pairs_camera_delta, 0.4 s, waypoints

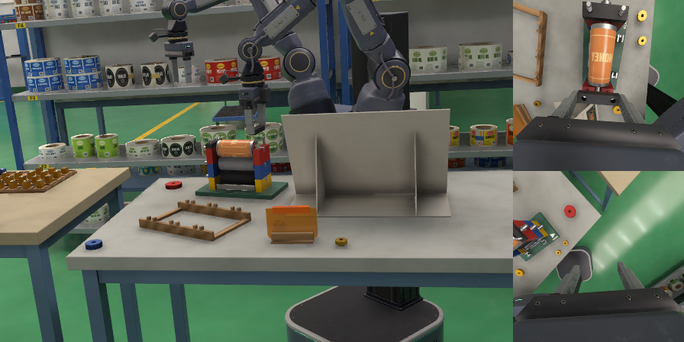R -248 -308 2166, 8 96 26, -62 -16 77, 70. L 1 -126 1884, 8 96 25, 39 -26 88, 75. Base. Camera 565, -8 -96 -26

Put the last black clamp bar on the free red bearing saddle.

R: position x=+0 y=+0 z=+0 | L: position x=+8 y=+8 z=-3 rotation rx=-0.3 ry=+0.1 rz=+0.0 grip=-10 | base forward=+0 left=+0 turn_left=+0.0
